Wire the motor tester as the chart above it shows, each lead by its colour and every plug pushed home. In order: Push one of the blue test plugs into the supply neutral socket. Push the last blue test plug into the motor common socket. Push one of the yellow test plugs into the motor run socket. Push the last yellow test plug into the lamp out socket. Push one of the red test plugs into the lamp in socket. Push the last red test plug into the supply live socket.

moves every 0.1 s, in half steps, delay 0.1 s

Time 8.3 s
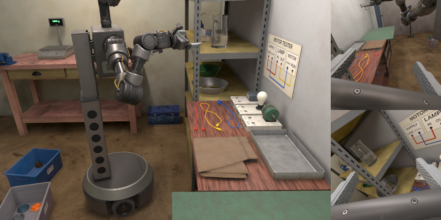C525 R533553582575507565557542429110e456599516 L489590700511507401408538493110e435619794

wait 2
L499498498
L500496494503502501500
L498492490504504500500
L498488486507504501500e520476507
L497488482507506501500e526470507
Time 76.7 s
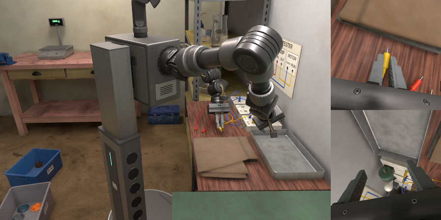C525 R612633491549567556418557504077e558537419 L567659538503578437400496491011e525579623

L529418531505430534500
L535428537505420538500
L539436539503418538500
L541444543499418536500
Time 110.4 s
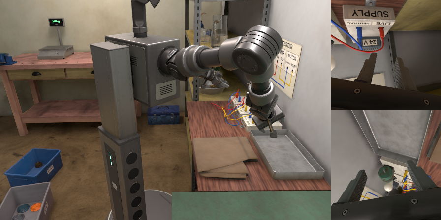C525 R612633491549567556418557504077e558537419 L596634636580553527492465593042e486620657

L484460500520512505500e504496500
L490474500512508502500e504500498
L496488500
hold
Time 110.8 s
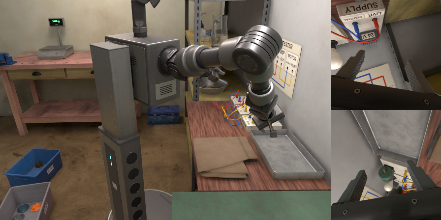C525 R612633491549567556418557504077e558537419 L592625636582551527502451587077e486619658

hold
hold
hold
hold
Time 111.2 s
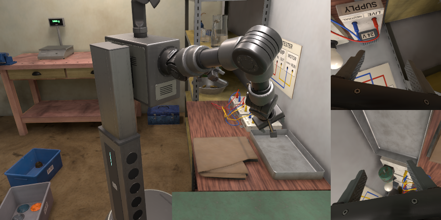C525 R612633491549567556418557504077e558537419 L592625636582551527502451587077e486619658

hold
hold
hold
hold
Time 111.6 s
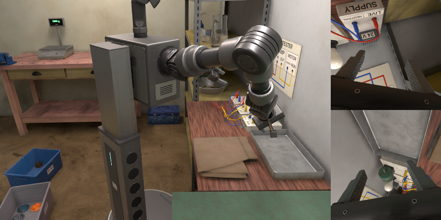C525 R612633491549567556418557504077e558537419 L592625636582551527502451587077e486619658

done
